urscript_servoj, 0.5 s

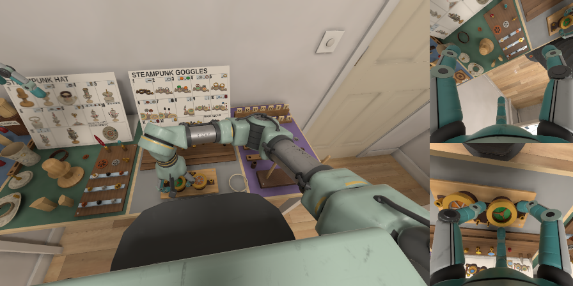R joints 68 0 -83 105 -156 127 171, 352 92 857, 0 0 -100, 40 91 0, 62, tips 0 -39 146, 34 20 146, -34 20 147. L joints -20 142 13 87 -70 96 -111, 451 419 1183, 0 0 -100, 0 -100 0, 142, tips 0 82 147, 71 -41 147, -71 -41 147. Torso joints 359. Base. Head -8 52. Camera 100 -8 1386, 61 -9 -79, -14 -99 0
servoj([1.1811, -0.0068, -1.4529, 1.8394, -2.7145, 2.2230, 2.9805]) # right
rq_move(143) # right
set_thumb([0.000, -0.039, 0.146]) # right
set_index([0.034, 0.020, 0.146]) # right
set_middle([-0.034, 0.020, 0.147]) # right
servoj([-0.3513, 2.4776, 0.2195, 1.5162, -1.2139, 1.6765, -1.9380]) # left
rq_move(0) # left
set_thumb([0.000, 0.082, 0.147]) # left
set_index([0.071, -0.041, 0.147]) # left
set_middle([-0.071, -0.041, 0.147]) # left
set_torso([0.359])
set_base([0.000, 0.000, 0.0000])
set_head([-0.1400, 0.9067])

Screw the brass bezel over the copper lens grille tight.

servoj([1.3321, -0.0036, -1.5909, 1.8460, -2.4611, 1.9771, 2.1820]) # right
set_thumb([0.000, -0.040, 0.146]) # right
set_middle([-0.035, 0.020, 0.147]) # right
set_base([0.000, 0.000, -0.0002])
